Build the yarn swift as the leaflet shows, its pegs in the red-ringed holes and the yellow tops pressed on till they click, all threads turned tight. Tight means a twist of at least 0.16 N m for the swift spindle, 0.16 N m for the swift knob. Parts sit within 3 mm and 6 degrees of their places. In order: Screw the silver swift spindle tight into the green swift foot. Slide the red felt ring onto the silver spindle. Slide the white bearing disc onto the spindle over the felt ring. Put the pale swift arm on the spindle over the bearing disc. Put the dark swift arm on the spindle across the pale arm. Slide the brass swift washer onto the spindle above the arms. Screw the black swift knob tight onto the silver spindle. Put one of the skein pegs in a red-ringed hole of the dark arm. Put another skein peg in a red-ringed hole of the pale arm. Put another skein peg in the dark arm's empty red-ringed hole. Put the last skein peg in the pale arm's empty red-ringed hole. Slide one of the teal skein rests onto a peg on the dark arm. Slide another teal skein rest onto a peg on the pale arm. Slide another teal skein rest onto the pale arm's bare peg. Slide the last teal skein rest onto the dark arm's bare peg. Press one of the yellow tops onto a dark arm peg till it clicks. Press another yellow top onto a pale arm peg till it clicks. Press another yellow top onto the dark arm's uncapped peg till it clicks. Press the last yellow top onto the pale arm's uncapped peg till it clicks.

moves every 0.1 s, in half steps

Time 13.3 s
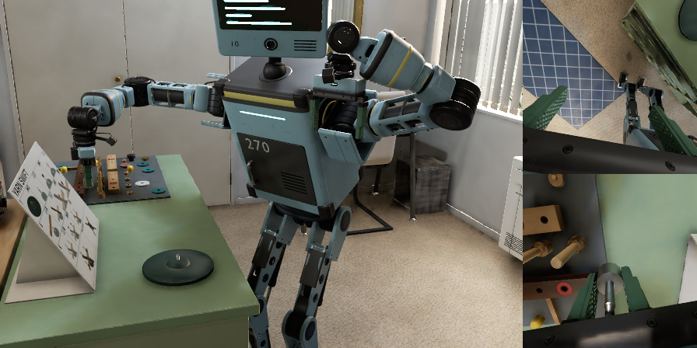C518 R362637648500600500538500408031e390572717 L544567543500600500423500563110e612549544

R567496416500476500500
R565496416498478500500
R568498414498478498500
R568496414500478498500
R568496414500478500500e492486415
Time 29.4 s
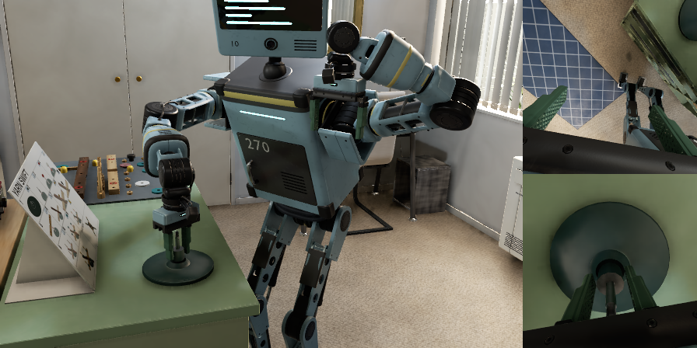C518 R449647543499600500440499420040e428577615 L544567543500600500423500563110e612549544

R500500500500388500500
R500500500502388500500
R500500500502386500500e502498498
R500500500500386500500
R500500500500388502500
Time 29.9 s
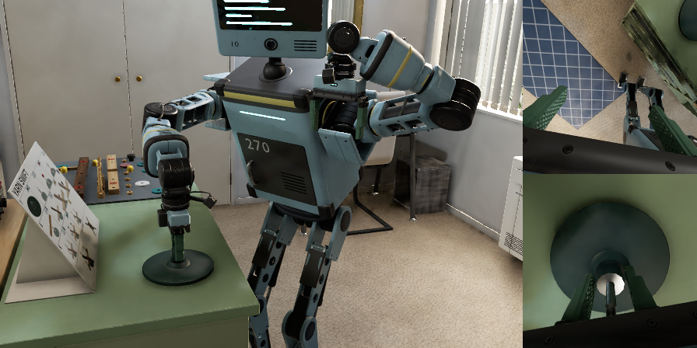C518 R449647543500600500539500408040e428577616 L544567543500600500423500563110e612549544

R500500500500394502500
R500500500502418500500
R500500500502448500500
R500500500500474500500
hold
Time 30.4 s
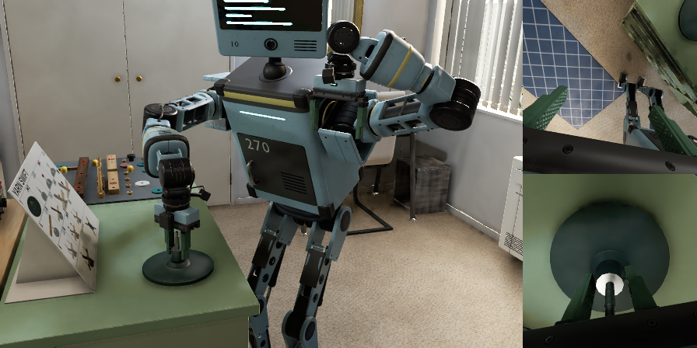C518 R449647543500600500581500442040e428578616 L544567543500600500423500563110e612549544

hold
R500500500500500500480
hold
hold
hold
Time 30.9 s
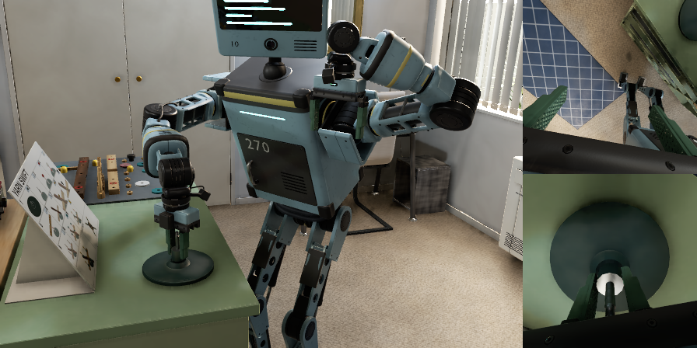C518 R449647543500600500581500442031e428578616 L544567543500600500423500563110e612549544

R500500500500508500500
R500500500500544500500
R500502500500582500500
R500502500500602498500
R500502500500604498500
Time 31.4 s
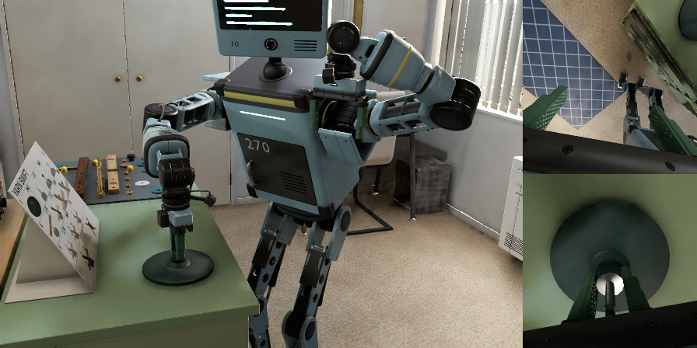C518 R449647543500600500534500406031e428578615 L544567543500600500423500563110e612549544

R500502500498604500500
R500502500498604500500
R500502500498606500500e500490500
R500502500498606500500
R500502500498604500500
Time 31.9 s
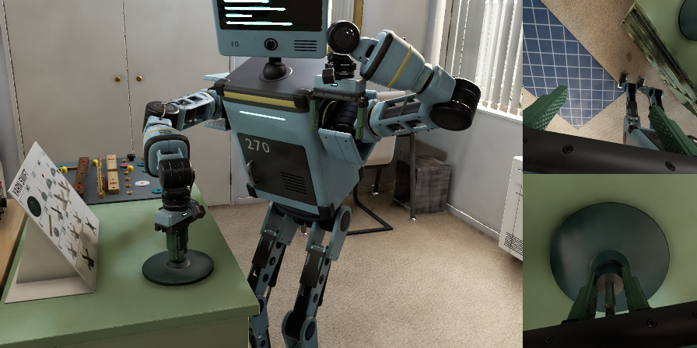C518 R449647543500600501441500419031e429576615 L544567543500600500423500563110e612549544

R500502500498604500500
R500502500498604500500
R500502500498604500500
R500502502498604500500
R500502502498604500500
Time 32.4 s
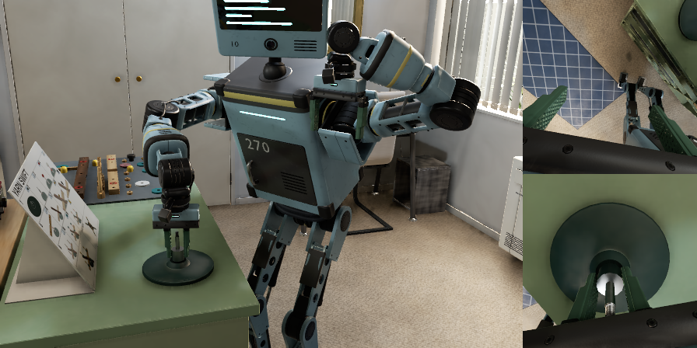C518 R449647543500600500400500502031e429576615 L544567543500600500423500563110e612549544

R500502502498606500500
R500502502498604500500
R500502502500604500500e504486499
R502502502500604498500
R502502500498606498500
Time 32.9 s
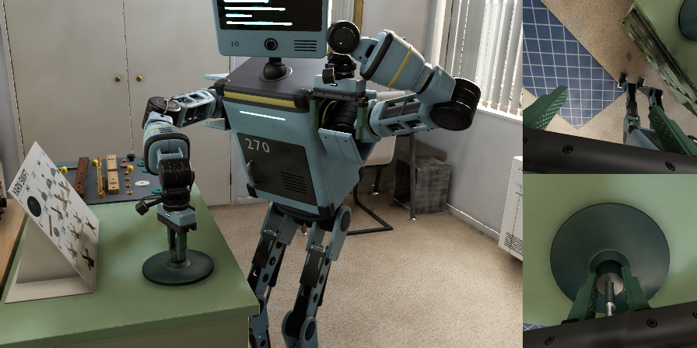C518 R448647543500600500437500578031e429573615 L544567543500600500423500563110e612549544

R502502500498606498500
R502502500498604498500
R502502500498604500500
R502502500498604500500
R502502500498606500500
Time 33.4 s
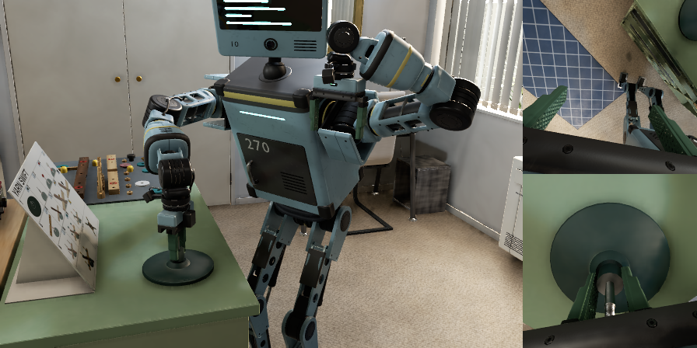C518 R448647543500600501538499592031e430572614 L544567543500600500423500563110e612549544

R502502500498604500500
R502502500498598500500
R502502500498562500500
R500502500498524500500
hold
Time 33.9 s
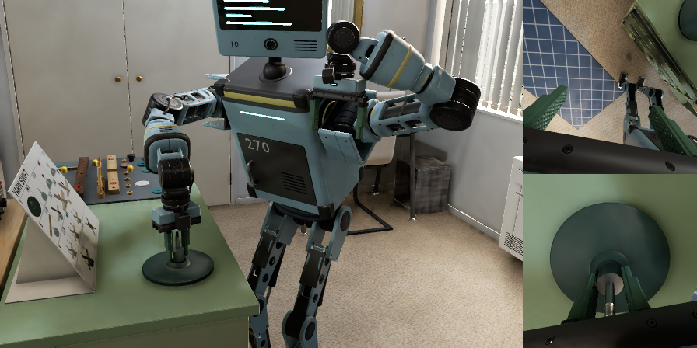C518 R449647543500600501582500557031e430571614 L544567543500600500423500563110e612549544

hold
R500502500498464500510
R500502500498426500509
R500500500500404502500
R500498498500394502500
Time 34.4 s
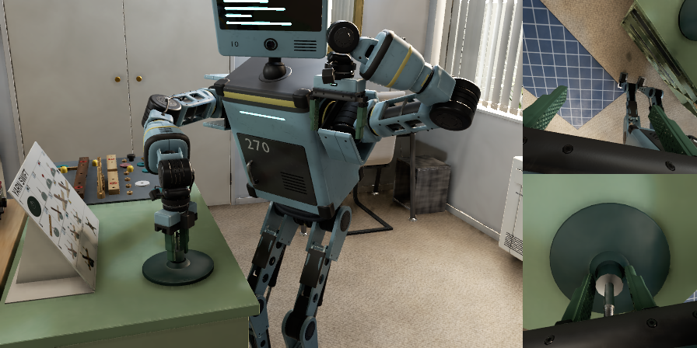C518 R449647543500600500541500591040e429572615 L544567543500600500423500563110e612549544

R502500498500388500500
R498500500500386500500
R498500500500388502500
R500500500500388502500
R502500500500386500500
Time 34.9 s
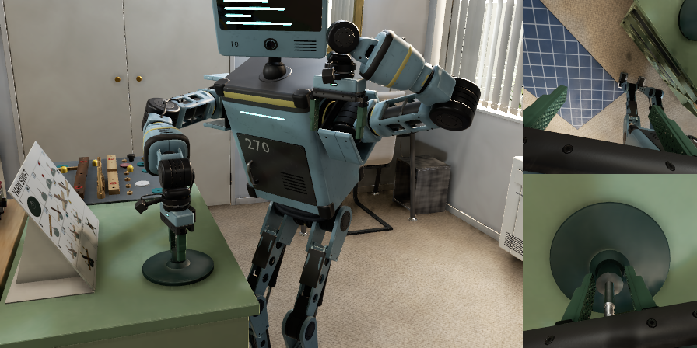C518 R449647543500600500442500581040e429574615 L544567543500600500423500563110e612549544

R500500500500386500500
R500500500500388502500
R500500500500388502500
R500500500502388502500
R500500500502386500500
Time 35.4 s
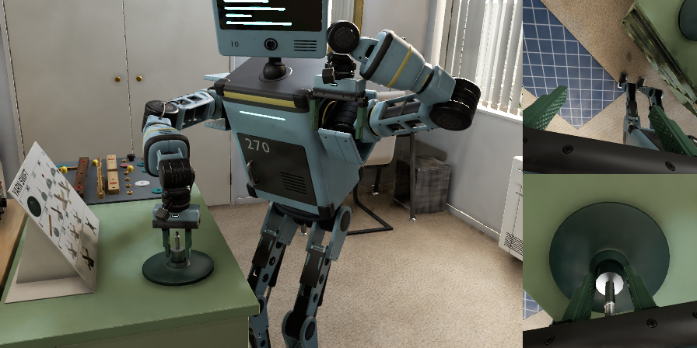C518 R449647543499600500400499501040e428576615 L544567543500600500423500563110e612549544

R500500500500386500500
R498500500500388500500e500498500
R500500500500388502500
R500500498500388502500
R500502500502388500500
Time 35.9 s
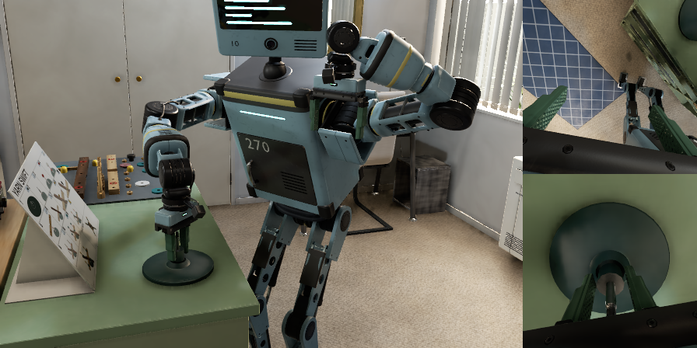C518 R449647543500600500458500409040e428577615 L544567543500600500423500563110e612549544

R500500500502388500500
R500500500500386500500
R500500500500386500500
R500500500500388502500
R500500500500392502500
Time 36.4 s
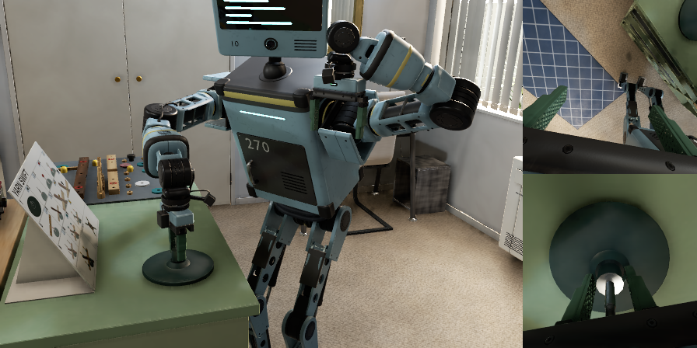C518 R449647543500600499557500418040e428578616 L544567543500600500423500563110e612549544

R500500500502416500500
R500500500502446500500
R502500500500474500500
hold
hold
R498500500500500500480
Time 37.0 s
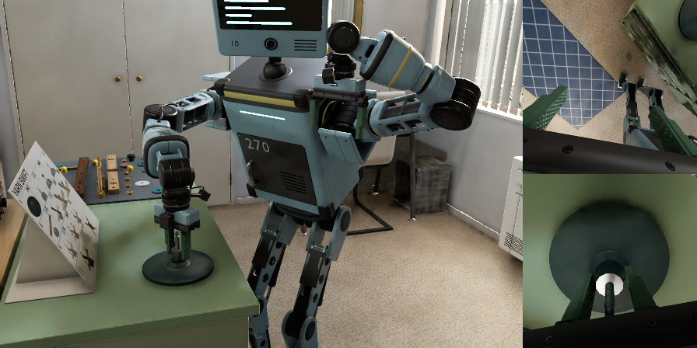C518 R449647543500600500582500443040e428578616 L544567543500600500423500563110e612549544

hold
hold
hold
R500500500500508500500
R500500500500544500500
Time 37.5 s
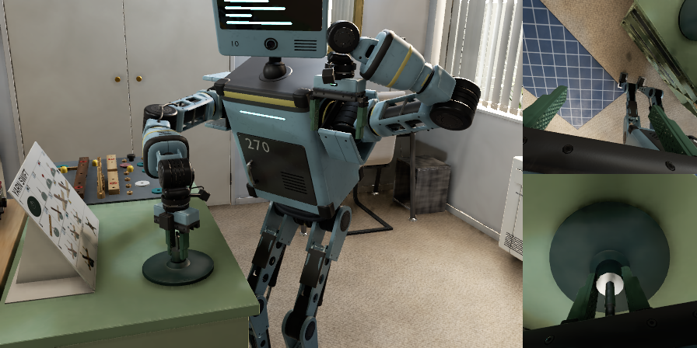C518 R449647543500600500581500441031e428578616 L544567543500600500423500563110e612549544

R500500500500582500500
R500500500500602500500
R500500500500604500500
R500500500498604500500e498490500
R500500500498606500500
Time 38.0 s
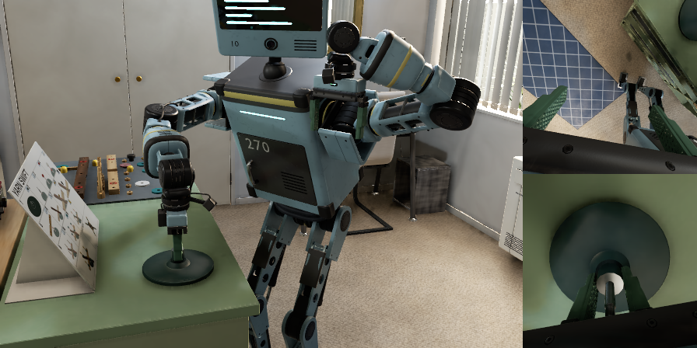C518 R449647543500600500517500401031e428578615 L544567543500600500423500563110e612549544

R500500500498606500500
R500500500498604500500
R500500500498604500500
R500500500498604500500
R500500500498606500500
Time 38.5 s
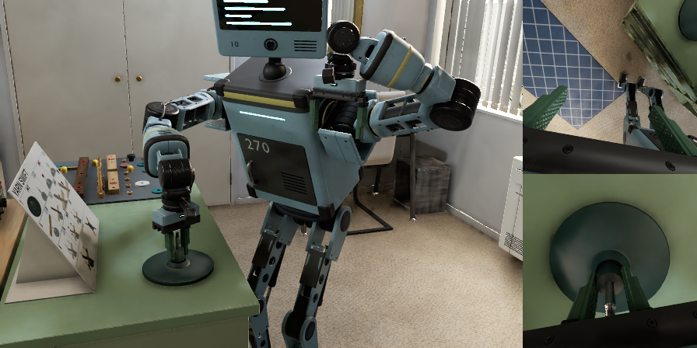C518 R449647543500600501421500438031e429577615 L544567543500600500423500563110e612549544

R500500500498604500500
R500500500498604500500
R500500500498606500500e500488500
R500500500498606500500
R500500500498604500500
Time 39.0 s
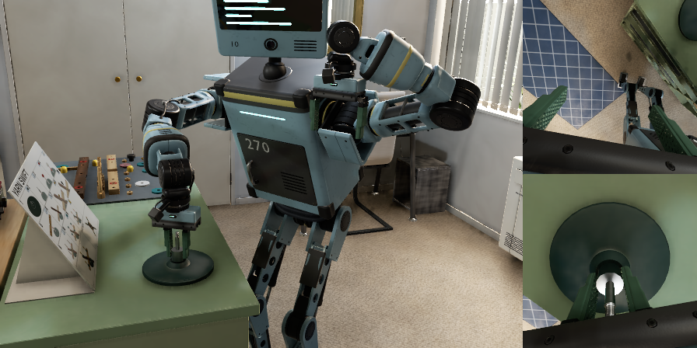C518 R449647543500600500402500521031e429575615 L544567543500600500423500563110e612549544

R500500500498604500500
R500500500500604498500
R500500500498604498500
R500500500498606500500
R500500500498606500500
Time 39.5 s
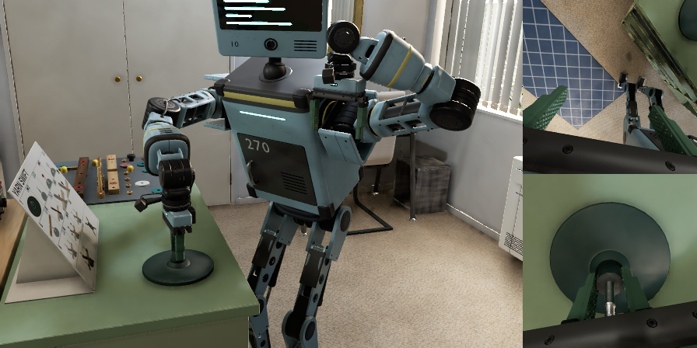C518 R449648543499600500471500596031e429574615 L544567543500600500423500563110e612549544

R500500500498604498500
R500500500498604498500
R500500500498606500500
R500500500498604500500e502486498
R500500500498598500500
